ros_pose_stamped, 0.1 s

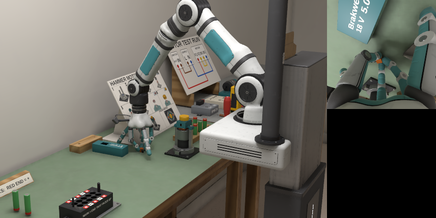R 564 -51 866, -6 4 -100, -35 -94 -1, 9, tips 0 -13 147, 107 -35 134, 6 7 146, -8 12 147, -104 -33 137. Base. Camera -528 1589 1594, 49 -82 -27, -86 -52 0
pose: {position: {x: 0.5640, y: -0.0505, z: 0.8665}, orientation: {x: -0.983, y: 0.178, z: 0.033, w: 0.013}}
gripper: {position: 0.0086}
thumb: {thumb_x: 0.0000, thumb_y: -0.0126, thumb_z: 0.1467}
index: {index_x: 0.1067, index_y: -0.0348, index_z: 0.1343}
middle: {middle_x: 0.0057, middle_y: 0.0074, middle_z: 0.1457}
ring: {ring_x: -0.0083, ring_y: 0.0125, ring_z: 0.1473}
little: {little_x: -0.1036, little_y: -0.0334, little_z: 0.1373}
base: {forward: 0.0000, left: 0.0000, turn_left: 0.000}

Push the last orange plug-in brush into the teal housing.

pose: {position: {x: 0.5633, y: -0.0511, z: 0.8676}, orientation: {x: -0.983, y: 0.178, z: 0.033, w: 0.013}}
gripper: {position: 0.0000}
thumb: {thumb_x: 0.0000, thumb_y: -0.0087, thumb_z: 0.1444}
index: {index_x: 0.1023, index_y: -0.0332, index_z: 0.1380}
middle: {middle_x: 0.0045, middle_y: 0.0070, middle_z: 0.1452}
ring: {ring_x: -0.0055, ring_y: 0.0076, ring_z: 0.1450}
little: {little_x: -0.1067, little_y: -0.0346, little_z: 0.1341}
base: {forward: 0.0001, left: 0.0001, turn_left: 0.000}
